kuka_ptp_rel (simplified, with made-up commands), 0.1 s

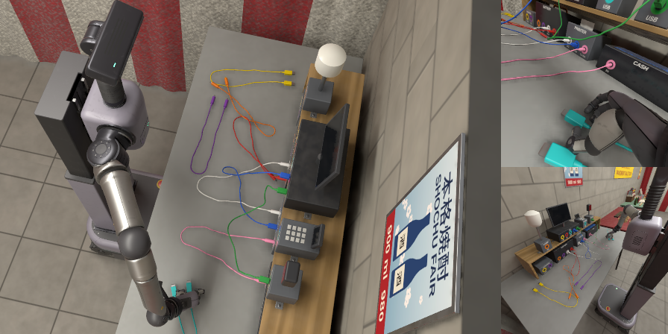R joints 104 56 -13 70 -126 60 73, 371 -415 6, -14 46 -88, 95 32 1, 18, tips 16 18 91, 14 61 92, 5 37 62, -9 34 56. Torso joints 794. Base. Camera 524 -758 1816, -2 42 -91, 98 20 7

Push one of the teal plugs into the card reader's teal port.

PTP_REL {A1 0.19, A2 -0.01, A3 -0.13, A4 0.18, A5 0.02, A6 -0.08, A7 -0.07}
GRIP(16.9)
SET_thumb({thumb_x 0.4, thumb_y 2.8, thumb_z -0.1})
SET_index({index_x 0.3, index_y -2.9, index_z 0.0})
